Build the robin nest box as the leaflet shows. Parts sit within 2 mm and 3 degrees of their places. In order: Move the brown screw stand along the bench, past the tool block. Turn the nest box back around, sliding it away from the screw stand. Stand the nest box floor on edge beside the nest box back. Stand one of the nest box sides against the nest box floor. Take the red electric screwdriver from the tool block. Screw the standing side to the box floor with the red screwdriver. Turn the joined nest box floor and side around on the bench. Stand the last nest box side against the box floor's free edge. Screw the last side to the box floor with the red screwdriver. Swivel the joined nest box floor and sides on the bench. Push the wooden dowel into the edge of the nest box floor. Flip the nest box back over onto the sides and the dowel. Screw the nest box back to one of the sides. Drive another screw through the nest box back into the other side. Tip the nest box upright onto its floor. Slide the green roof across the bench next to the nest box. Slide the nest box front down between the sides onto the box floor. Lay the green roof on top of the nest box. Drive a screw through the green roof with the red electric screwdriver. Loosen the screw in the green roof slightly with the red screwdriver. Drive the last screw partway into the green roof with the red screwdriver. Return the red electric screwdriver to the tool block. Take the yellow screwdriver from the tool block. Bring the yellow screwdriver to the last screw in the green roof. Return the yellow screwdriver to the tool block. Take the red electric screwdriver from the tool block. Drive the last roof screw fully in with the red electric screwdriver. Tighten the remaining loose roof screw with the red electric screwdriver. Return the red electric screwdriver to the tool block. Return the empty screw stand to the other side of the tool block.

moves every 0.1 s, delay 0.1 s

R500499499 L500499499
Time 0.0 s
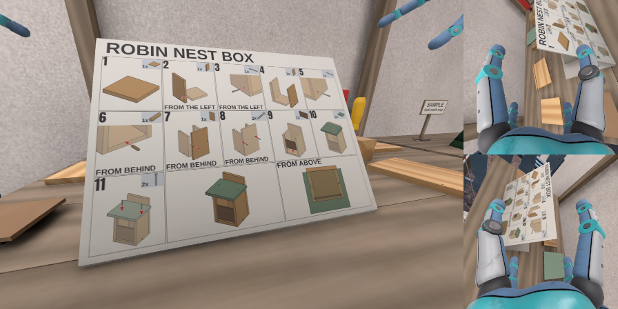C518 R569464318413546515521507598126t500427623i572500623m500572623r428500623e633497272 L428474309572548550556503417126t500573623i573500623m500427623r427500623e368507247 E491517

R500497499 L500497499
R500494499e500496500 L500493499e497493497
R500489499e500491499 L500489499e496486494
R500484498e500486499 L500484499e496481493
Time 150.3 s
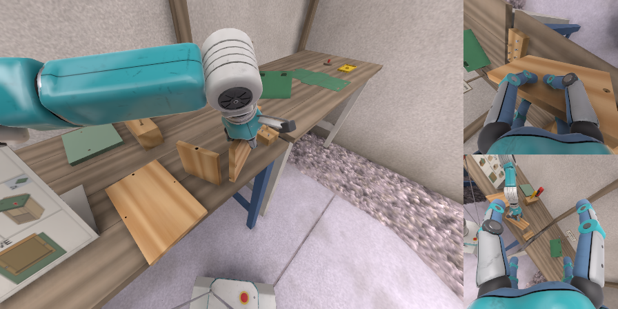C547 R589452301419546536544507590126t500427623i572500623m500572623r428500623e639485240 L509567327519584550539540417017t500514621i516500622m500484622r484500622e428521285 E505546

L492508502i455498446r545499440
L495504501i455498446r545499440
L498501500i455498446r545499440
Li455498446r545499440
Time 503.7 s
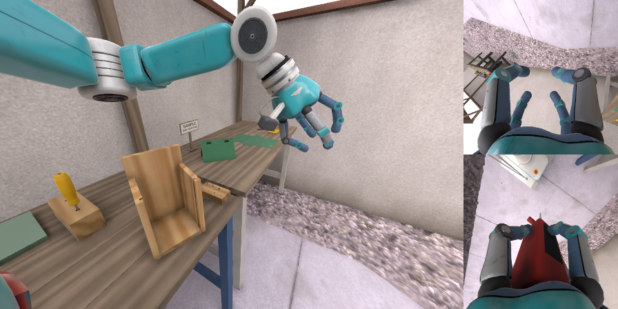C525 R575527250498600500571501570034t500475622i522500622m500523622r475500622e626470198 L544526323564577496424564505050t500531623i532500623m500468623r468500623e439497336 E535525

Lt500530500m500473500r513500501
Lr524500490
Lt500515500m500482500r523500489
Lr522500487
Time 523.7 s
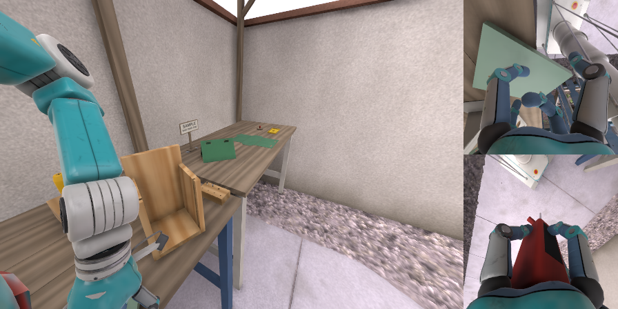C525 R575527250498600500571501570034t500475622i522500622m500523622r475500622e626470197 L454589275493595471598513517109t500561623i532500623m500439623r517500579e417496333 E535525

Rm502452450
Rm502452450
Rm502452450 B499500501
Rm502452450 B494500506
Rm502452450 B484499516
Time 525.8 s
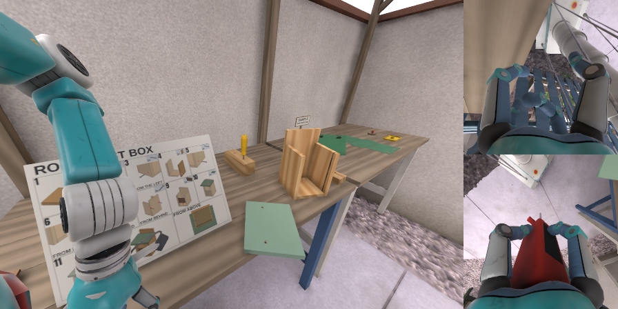C525 R574527251498600501571501570034t500475622i522500622m500523622r475500622e626471198 L453589275493595471597512518109t500561623i532500623m500439623r517500579e417496334 E535525

R502499499m502452450
Rm502452450 L502499500500501500500
Rm502452450 L499499499
Rm502452450
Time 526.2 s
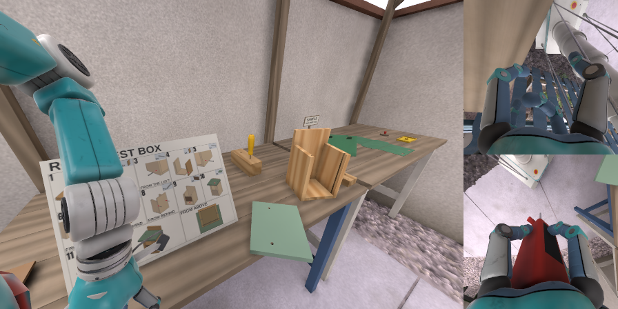C525 R575527250498600500571501570034t500475622i522500622m500523622r475500622e626471197 L454589275493595471598513518109t500561623i532500623m500439623r517500579e416496333 E535525

R499497499m502452450
Rm502452450
Rm502452450
Rm502452450
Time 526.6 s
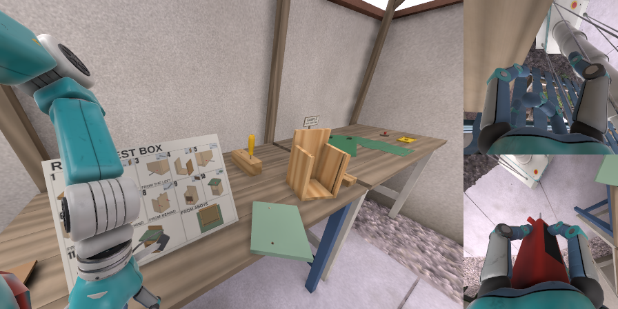C525 R575527250498600500571501570034t500475622i522500622m500523622r475500622e626470197 L454589275493595471598513518109t500561623i532500623m500439623r517500579e416496333 E535525

Rm502452450 B500500500
Rm502452450 Lt500501500i507500502m500499500r497500511
Rm502452450 Lt500505501i521500503m500496501r470500540
Rm502452450 Lt500509501i545500497m500492501r420500545
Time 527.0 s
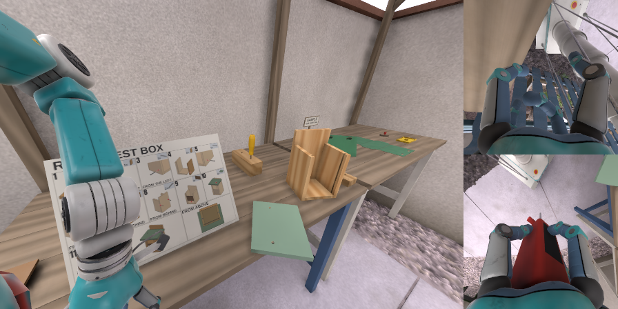C525 R575527250498600501571501570034t500475622i522500622m500523622r475500622e626471198 L454589275493595471598512518112t500563623i539500625m500437623r513500593e417496334 E535525

Rm502452450 Lt500510500i554500487m500491500r402500524
Rm502452450 Li544500483m500493500r412500493
Rm502452450 Lt500503499i519500490
Rm502452450 Li508500494m500499500r477500486
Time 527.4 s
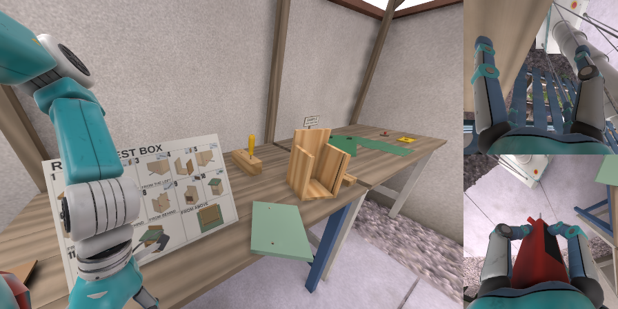C525 R575527250498600500571501570034t500475622i522500622m500523622r475500622e626470197 L454589275493595471598513518126t500572623i591500613m500427623r414500616e417496333 E535525

Rm502452450 Li505500496r490500492
Rm502452450 Lt500497500m500503500
Rm502452450 L495499499500502500500t500488500m500511500
Rm502452450 L489498498501504499500t500487503m500513504r499500500
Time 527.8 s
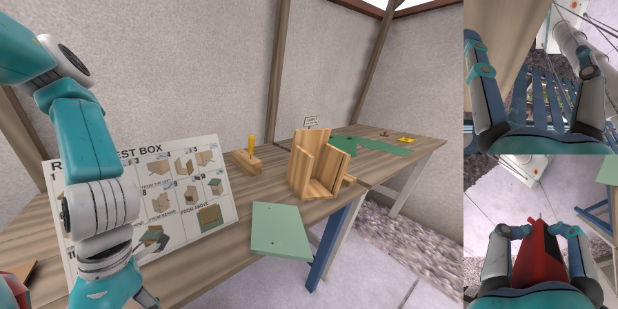C525 R575527250498600500571501570034t500475622i522500622m500523622r475500622e626470197 L453589275493595471598513517123t500568624i595500609m500432624r404500609e416496333 E535525

Rm502452450 L478497496502508498500t500500499m500500499r499500500
Rm502452450 L468497494502511498500t500501499m500501499
Rm502452450 L459497494502515497500m500499498
Rm502452450 L453496493503518497500t500497500m500502499
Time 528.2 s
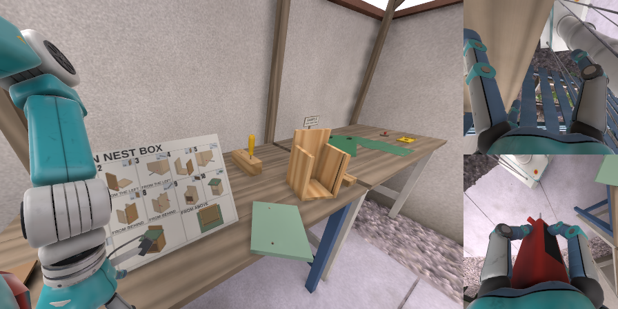C525 R575527250498600500571501570034t500475622i522500622m500523622r475500622e626470197 L440589273492596475600509501114t500564623i596500609m500437624r404500609e407493331 E535525

Rm502452450 L450495492503519497500t500495501m500505501
Rm502452450 L449496492503519497500t500474500i499500501m500537499r501500501
Rm502452450 L449496492503519496500t500497500i501500499m500504500r499500499
Rm502452450 L450496493503519496500t500483499i499500501m500527497r501500500
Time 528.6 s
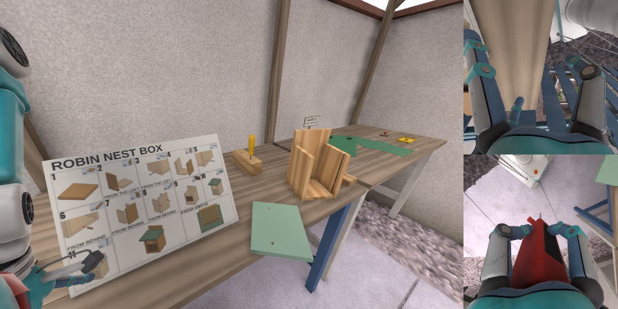C525 R575527250498600500571501570034t500475622i522500622m500523622r475500622e626470197 L419587271491598482596504473078t500548624i595500609m500457625r405500610e392486324 E535525

Rm502452450 L450496493504518497500t500513499i501500499m500483498r498500498
Rm502452450 L450496495504518497500r497500497e469476474
Rm502452450 L452497500503519496500r498500498e470472471
Rm502452450 L454498507503519496500r498500498e477471474
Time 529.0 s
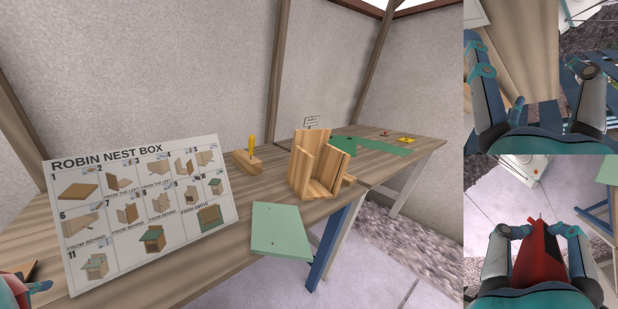C525 R575527250498600500571501570034t500475622i522500622m500523622r475500622e626471197 L398586270493599489586501448103t500560624i595500610m500443624r407500611e379475313 E535525

Rm502452450 L457499517503519497500e485472480
Rm502452450 L460500525503519497500r498500498e492477486
Rm502452450 L463501532503519496500m500499500e497482491
Rm502452450 L465502534503518496500r498500498
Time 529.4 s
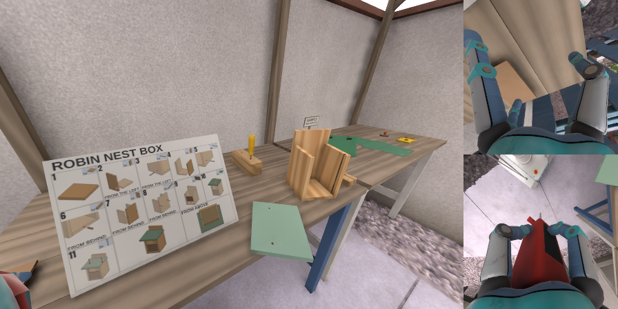C525 R575527250498600500571501570034t500475622i522500622m500523622r475500622e626471198 L381587280496600495567499426108t500561624i595500610m500440623r408500612e374465307 E535525

Rm502452450 L468502532503516497500r498500498
Rm502452450 L471501527503514498500r498500498
Rm502452450 L479500520503511498500
Rm502452450 L486500513502508498500
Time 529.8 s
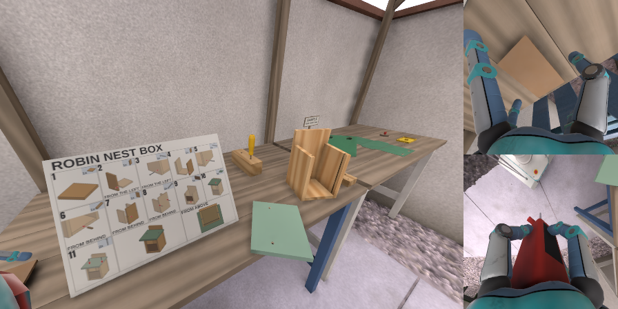C525 R575527250498600500571501570034t500475622i522500622m500523622r475500622e626470198 L370587291499600499552500414108t500561624i595500610m500439623r410500614e373462304 E535525

Rm502452450 L493500507r496500497
Rm502452450 L497500502500501500500
Rm502452450
Rm502452450 Lr497500497
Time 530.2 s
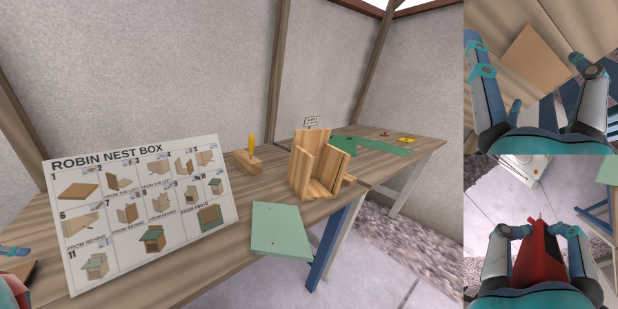C525 R575527250498600500571501570034t500475622i522500622m500523622r475500622e626470197 L367588294500600500548500412108t500561624i595500610m500439623r407500611e373462304 E535525

Rm502452450 Lr497500497
Rm502452450 Lr497500497
Rm502452450 L501499500
Rm502452450
Rm502452450
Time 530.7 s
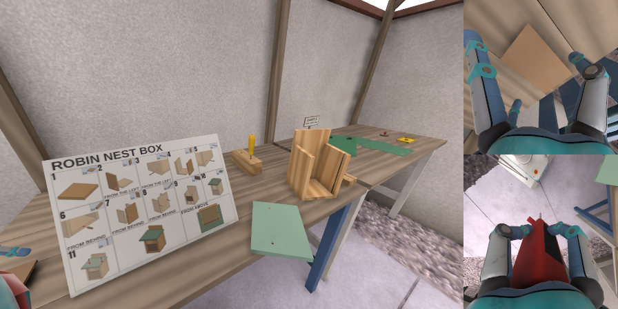C525 R575527250498600500571501570034t500475622i522500622m500523622r475500622e626470197 L367588294500600500547500412108t500561624i595500610m500439623r407500611e373462304 E535525

Rm502452450
Rm502452450
Rm502452450
Rm502452450 L500500500t500496500m500503501r497500497
Rm502452450 L501502500t500482500i499500500m500527500r498500499
Rm502452450 L501505500500501500500t500496500i501500499m500503500r497500497
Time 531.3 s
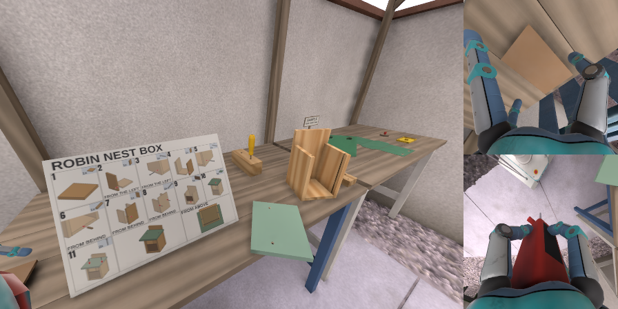C525 R575527250498600500571501570034t500475622i522500622m500523622r475500622e626470198 L368588294500600500548500412096t500555624i594500610m500445624r407500611e373463304 E535525

Rm502452450 L502509501t500481499i500500499m500529497r499500499
Rm502452450 L502513501t500507499i503500497m500490499r498500498
Rm502452450 L503516501500501500500
Rm502452450 L502516501i502500498
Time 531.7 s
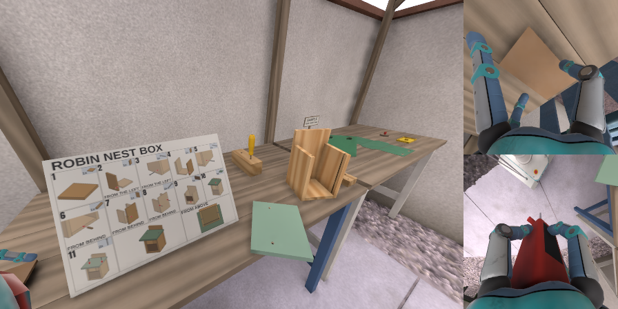C525 R575527250498600500571501570034t500475622i522500622m500523622r475500622e626470197 L369594295500600500546500411087t500552623i592500612m500451624r405500609e374469308 E535525

Rm502452450 L502515501r499500499
Rm502452450 L501513500
Rm502452450 L500511500i502500498
Rm502452450 L499508500
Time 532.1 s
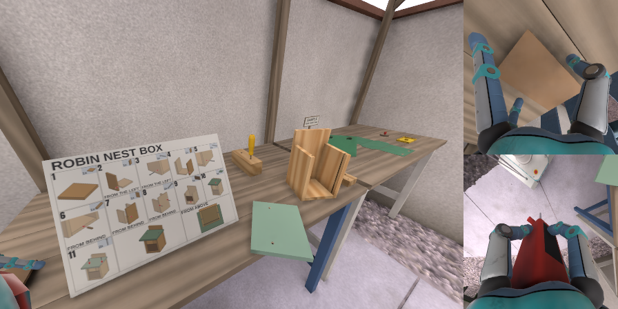C525 R575527250498600500571501570034t500475622i522500622m500523622r475500622e626470197 L369600295500600500546500411099t500557623i591500613m500444623r404500608e376476310 E535525

Rm502452450 L500505499
Rm502452450 L500502500
Rm502452450 Li504500497
Rm502452450
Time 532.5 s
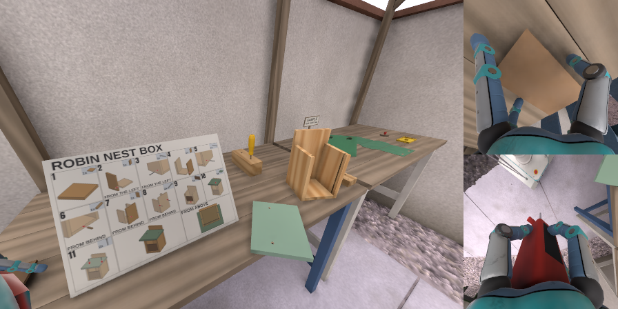C525 R575527250498600500571501570034t500475622i522500622m500523622r475500622e626470197 L369602295500600500546500411099t500557623i590500614m500444623r404500608e376477310 E535525

Rm502452450
Rm502452450 Li503500497
Rm502452450 Lt500493500i503500497m500506500
Rm502452450 Lt500488500m500511500
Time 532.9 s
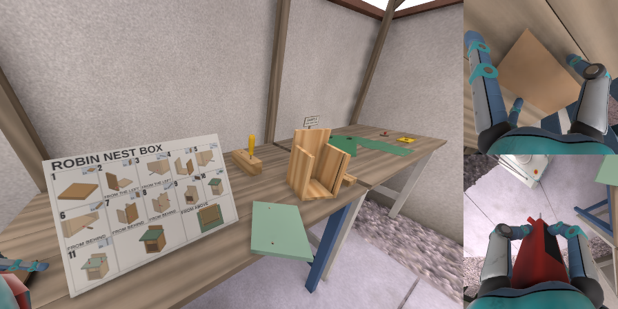C525 R575527250498600500571501570034t500475622i522500622m500523622r475500622e626470197 L369602295500600500546500411097t500556623i593500612m500445623r404500608e376477310 E535525

Rm502452450 Lt500489500m500511500
Rm502452450 Lt500501500m500502500
Rm502452450 Lt500498500i502500498m500507499r502500502
Rm502452450 Lt500491500i499500500m500516499r505500504
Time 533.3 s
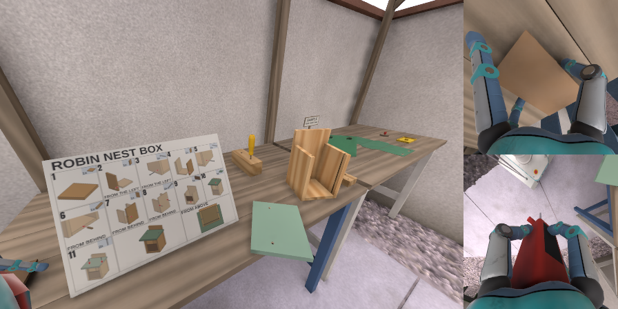C525 R575527250498600500571501570034t500475622i522500622m500523622r475500622e626470197 L369602295500600500546500411084t500549623i592500612m500452623r404500609e376477310 E535525

Rm502452450 Lt500485499i497500502m500522497r505500504
Rm502452450 Li496500503r505500504
Rm502452450 Lt500483498i497500502m500522496r505500504
Rm502452450 Lt500483497r505500504
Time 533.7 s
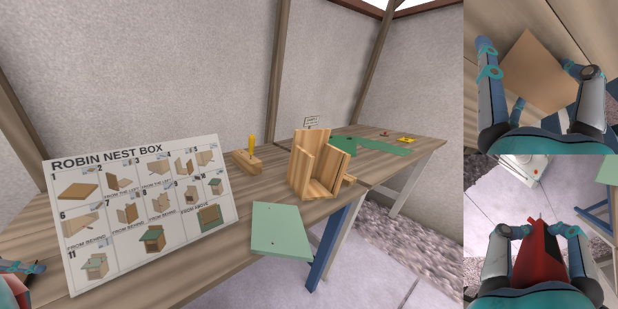C525 R575527250498600500571501570034t500475622i522500622m500523622r475500622e626470197 L369602295500600500546500411079t500548623i585500617m500455623r410500613e376477310 E535525

Rm502452450 Li499500500r506500504
Rm502452450 Lr506500504
Rm502452450 Lm500523496r506500504
Rm502452450 Lt500478496i504500498m500531492r506500503
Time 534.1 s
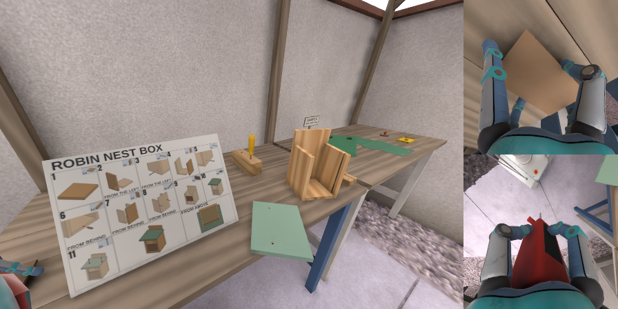C525 R575527250498600500571501570034t500475622i522500622m500523622r475500622e626470197 L369602295500600500546500411079t500547623i581500620m500455623r416500617e376477310 E535525

Rm502452450 L500497499t500469492m500542485
Rm502452450 L500492499t500468491m500543484r503500502
Rm502452450 L499484499r504500502
Rm502452450 L499477500t500471493i499500500m500541486
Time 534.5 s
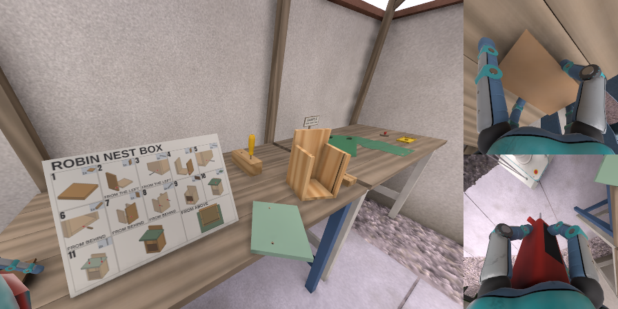C525 R575527250498600500571501570034t500475622i522500622m500523622r475500622e626470197 L369598295500600500546500411078t500546623i585500618m500455623r421500621e376474310 E535525

Rm502452450 L500473500t500472493m500539487r502500501
Rm502452450 L500474499t500474494i498500501m500538488r502500501
Rm502452450 L500479499i496500502m500537489
Rm502452450 L500485499t500475494i495500503m500536489r501500500
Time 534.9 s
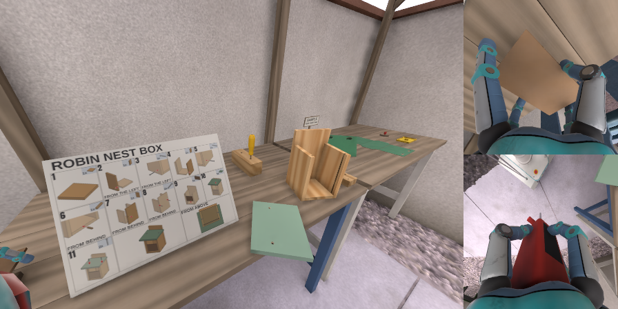C525 R575527250498600500571501570034t500475622i522500622m500523622r475500622e626470198 L369588295500600500546500411078t500546623i582500619m500454623r424500622e373463305 E535525

Rm502452450
Rm502452450 L500497500
Rm502452450
Rm502452450
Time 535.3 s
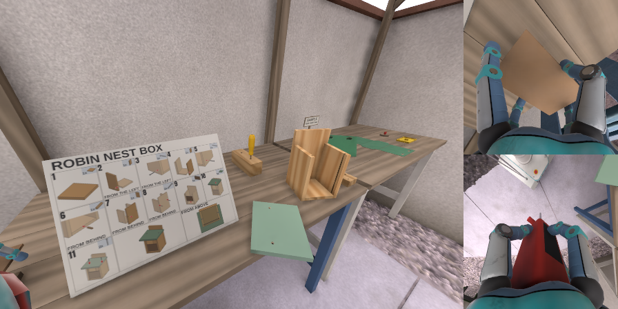C525 R575527250498600500571501570034t500475622i522500622m500523622r475500622e626470197 L369587295500600500546500411078t500546623i578500621m500454623r425500622e373461304 E535525

Rm502452450 Li510500493r490500494
Rm502452450 Li513500491r482500489
Rm502452450 Li514500490r483500489
Rm502452450 Li513500489r485500489
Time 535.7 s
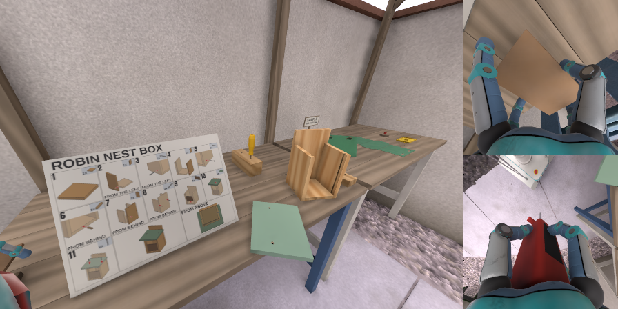C525 R575527250498600500571501570034t500475622i522500622m500523622r475500622e626470197 L369587295500600500546500411078t500546623i589500614m500455623r410500614e373461304 E535525

Rm502452450
Rm502452450 Li506500495
Rm502452450
Rm502452450
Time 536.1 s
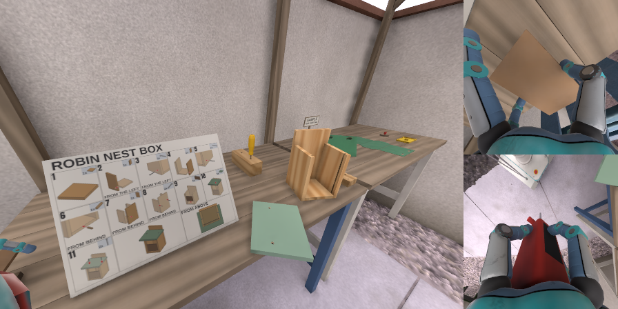C525 R575527250498600500571501570034t500475622i522500622m500523622r475500622e626470197 L369587295500600500546500411078t500546623i598500607m500454623r402500607e373461304 E535525

Rm502452450
Rm502452450
Rm502452450
Rm502452450
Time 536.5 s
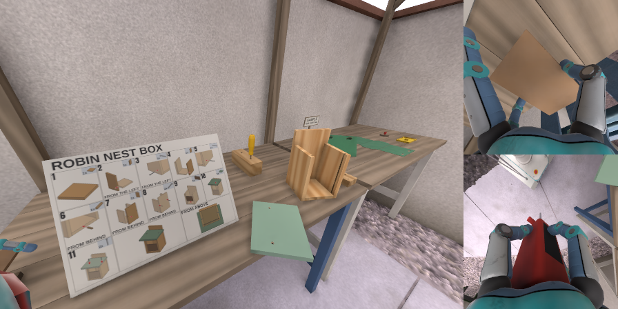C525 R575527250498600500571501570034t500475622i522500622m500523622r475500622e626470197 L369587295500600500546500411078t500546623i598500606m500454623r402500607e373461304 E535525

Rm502452450
Rm502452450 L501498497
Rm502452450 L504497493500499498500
Rm502452450 L508495486499497496500
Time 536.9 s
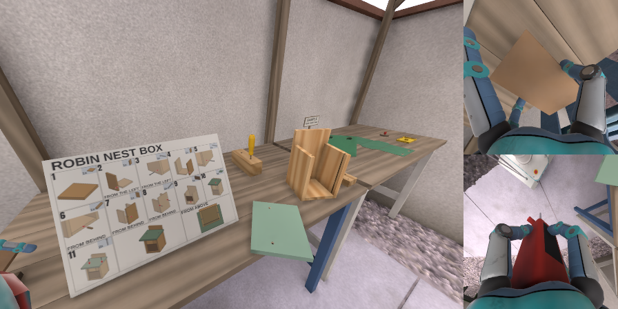C525 R575527250498600500571501570034t500475622i522500622m500523622r475500622e626470197 L370586294501600500546499411078t500546623i598500606m500454623r402500607e373461303 E535525

Ri453500449m502452450 L514493476498495493500
Rm502452450 L520491467497494491500
Rm502452450 L524489459496493489500
Rm502452450 L527488457495491487500
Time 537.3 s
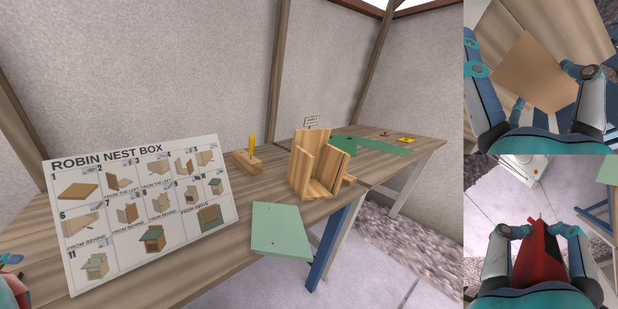C525 R575527250498600500571501570034t500475622i522500622m500523622r475500622e626470198 L378583281513599496553490416078t500546623i598500606m500454623r402500607e372460302 E535525

Rm502452450 L529488457495491487500
Rm502452450 L531490463495491487500e496508499
Rm502452450 L535491475495491487500
Rm502452450 L538493488495491487500
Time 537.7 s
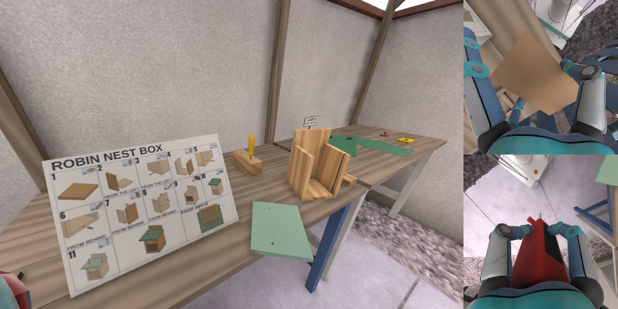C525 R575527250498600500571501570034t500475622i522500622m500523622r475500622e626470198 L392579265533594492561473425078t500546623i598500606m500454623r402500607e371463301 E535525

Rm502452450 L543496503496492487500
Rm502452450 L547497514496492488500
Rm502452450 L549498520495492488500
Rm502452450 L549498522495492488500
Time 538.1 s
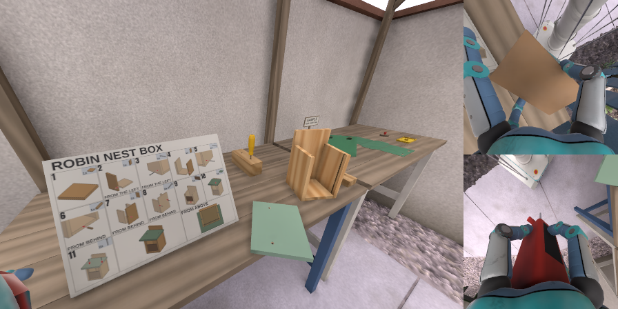C525 R575527250498600500571501570034t500475622i522500622m500523622r475500622e626470197 L412578269550586491563456436078t500546623i598500606m500454623r402500607e371466303 E535525

Rm502452450 L549498522496492488500
Rm502452450 L549498522496492488500
Rm502452450 L549498522496492488500
Rm502452450 L549498522496491488500
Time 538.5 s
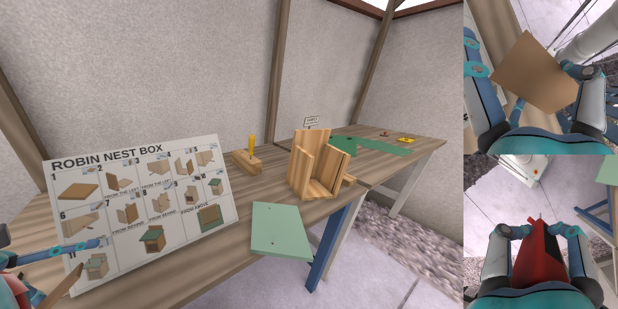C525 R575527250498600500571501570034t500475622i522500622m500523622r475500622e626470198 L434577279565575492561442447078t500546623i598500606m500454623r402500607e374473307 E535525

Rm502452450 L549499521496491488500e512525516
Rm502452450 L549499521496492488500
Rm502452450 L549498522496492488500
Rm502452450 L549498522496491488500
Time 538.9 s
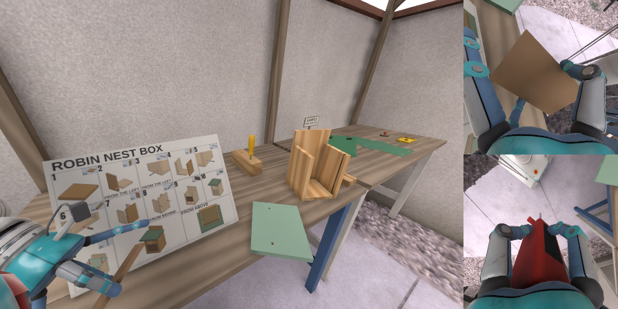C525 R575527250498600500571501570034t500475622i522500622m500523622r475500622e626471197 L456577288578562496556428458078t500546623i598500606m500454623r402500607e379484314 E535525

Rm502452450 L549498522496491487500
Rm502452450 L549497521496492488500
Rm502452450 L548494519496492488500e522527512
Rm502452450 L547490515496492489500e522524511
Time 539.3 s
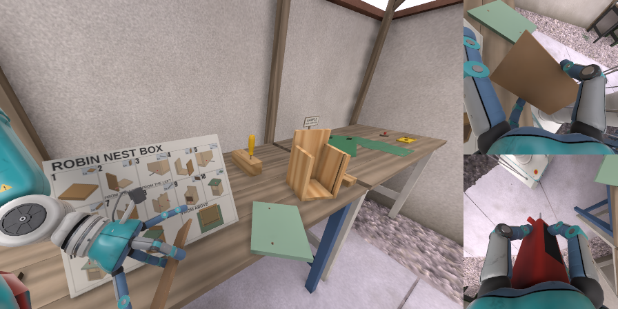C525 R575527250498600500571501570034t500475622i522500622m500523622r475500622e626471197 L478575297588547503546416470078t500546623i598500606m500454623r402500607e388496319 E535525

Rm502452450 L545483509496492489500e520520509
Rm502452450 L542475504497493490500
Rm502452450 L540467499497493490500
Rm502452450 L540463496497493490500
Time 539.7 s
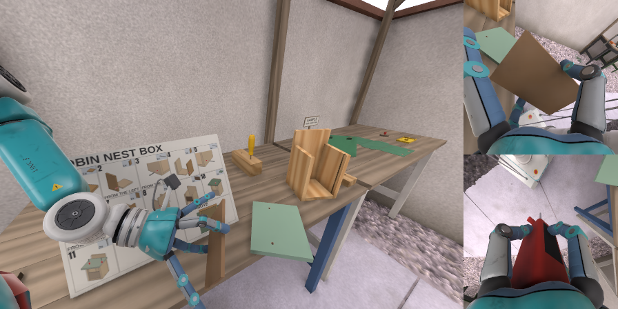C525 R575527250498600500571501570034t500475622i522500622m500523622r475500622e626471197 L497566299594534511535409480078t500546623i598500606m500454623r402500607e396504322 E535525

Rm502452450 L539462495497493490500
Rm502452450 L539461494497494491500
Rm502452450 L539461494496494491500e532514509
Rm502452450 L539461494496493490500e536515509
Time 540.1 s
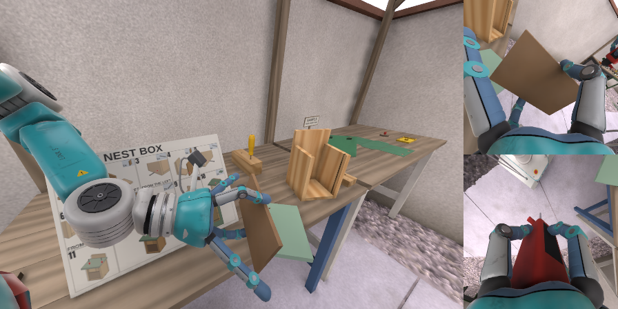C525 R575527250498600500571501570034t500475622i522500622m500523622r475500622e626471197 L514549297596522518524404488078t500546623i598500606m500454623r402500607e407510325 E535525

Rm502452450 L539461494497493490500
Rm502452450 L539461494497494490500
Rm502452450 L539461494497494490500
Rm502452450 L537463495497494491500
